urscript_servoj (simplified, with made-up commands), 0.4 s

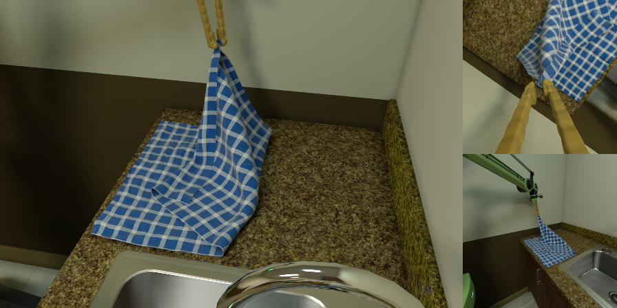R joints -37 24 104 -8 81 76, 703 445 1183, 19 -1 -98, -61 -79 -11, 7. Torso joints 269. Camera 1025 -463 1555, -24 77 -59, 95 30 0
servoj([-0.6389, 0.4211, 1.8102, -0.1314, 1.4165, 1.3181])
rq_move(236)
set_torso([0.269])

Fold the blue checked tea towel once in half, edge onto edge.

servoj([-0.7194, 0.3368, 2.0227, -0.2580, 1.3007, 1.3776])
rq_move(241)
